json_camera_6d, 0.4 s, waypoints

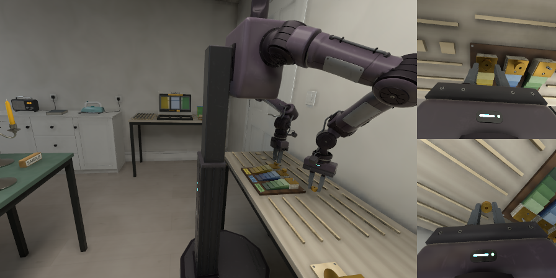R 443 201 787, -5 96 28, -72 -23 66, 25. L 386 116 1068, -4 96 29, 16 29 -94, 36. Base. Camera 478, 4 -96 -28
{"right": {"position": [0.443, 0.201, 0.787], "rotation": [-0.696, 0.173, -0.697, -0.717, -0.229, 0.658], "gripper": 0.025}, "left": {"position": [0.386, 0.116, 1.068], "rotation": [0.987, -0.006, 0.163, 0.158, 0.291, -0.944], "gripper": 0.036}, "base": [0.000, 0.000, 0.000]}

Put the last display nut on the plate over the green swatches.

{"right": {"position": [0.428, 0.182, 0.847], "rotation": [0.124, 0.287, -0.950, -0.991, -0.006, -0.131], "gripper": 0.015}, "left": {"position": [0.386, 0.116, 1.068], "rotation": [0.986, -0.002, 0.165, 0.159, 0.284, -0.946], "gripper": 0.036}, "base": [0.000, 0.000, 0.000]}
